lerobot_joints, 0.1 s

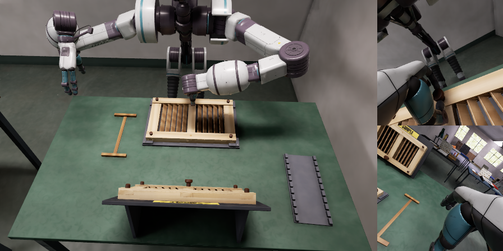R joints 32 69 37 134 77 -101 30, 501 -459 279, 0 0 -100, 100 0 0, 119, tips 21 -14 152, 30 130 154, 6 130 155. L joints 131 37 -112 131 127 -68 -91, 368 52 52, -4 0 -100, 98 18 -4, 17, tips 24 -32 133, 28 -84 135, 9 -56 86. Torso joints 377. Base. Camera 1401 80 1055, -64 -3 -76, -4 100 0
{"right_j1.pos": 32.1, "right_j2.pos": 69.4, "right_j3.pos": 37.0, "right_j4.pos": 133.6, "right_j5.pos": 77.0, "right_j6.pos": -100.5, "right_j7.pos": 29.9, "right_grip.pos": 100, "right_thumb_x.pos": 21.3, "right_thumb_y.pos": -13.5, "right_thumb_z.pos": 151.9, "right_index_x.pos": 29.9, "right_index_y.pos": 129.6, "right_index_z.pos": 153.6, "right_middle_x.pos": 5.8, "right_middle_y.pos": 130.3, "right_middle_z.pos": 154.5, "left_j1.pos": 130.8, "left_j2.pos": 37.1, "left_j3.pos": -112.4, "left_j4.pos": 130.8, "left_j5.pos": 126.5, "left_j6.pos": -68.3, "left_j7.pos": -91.0, "left_grip.pos": 15, "left_thumb_x.pos": 23.7, "left_thumb_y.pos": -32.0, "left_thumb_z.pos": 133.4, "left_index_x.pos": 27.6, "left_index_y.pos": -84.2, "left_index_z.pos": 135.5, "left_middle_x.pos": 8.8, "left_middle_y.pos": -55.5, "left_middle_z.pos": 86.4, "t1.pos": 377.2, "forward.pos": 0.0, "left.pos": 0.0, "turn_left.pos": 0.0}

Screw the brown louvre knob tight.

{"right_j1.pos": 32.1, "right_j2.pos": 69.5, "right_j3.pos": 37.0, "right_j4.pos": 133.6, "right_j5.pos": 77.0, "right_j6.pos": -100.5, "right_j7.pos": 29.9, "right_grip.pos": 100, "right_thumb_x.pos": 21.3, "right_thumb_y.pos": -13.4, "right_thumb_z.pos": 152.0, "right_index_x.pos": 30.0, "right_index_y.pos": 129.5, "right_index_z.pos": 153.6, "right_middle_x.pos": 5.7, "right_middle_y.pos": 130.2, "right_middle_z.pos": 154.5, "left_j1.pos": 130.8, "left_j2.pos": 37.1, "left_j3.pos": -112.4, "left_j4.pos": 130.8, "left_j5.pos": 126.6, "left_j6.pos": -68.3, "left_j7.pos": -91.1, "left_grip.pos": 0, "left_thumb_x.pos": 25.1, "left_thumb_y.pos": -41.3, "left_thumb_z.pos": 131.3, "left_index_x.pos": 27.2, "left_index_y.pos": -73.3, "left_index_z.pos": 133.3, "left_middle_x.pos": 8.8, "left_middle_y.pos": -55.6, "left_middle_z.pos": 86.6, "t1.pos": 377.2, "forward.pos": -0.1, "left.pos": 0.0, "turn_left.pos": 0.0}
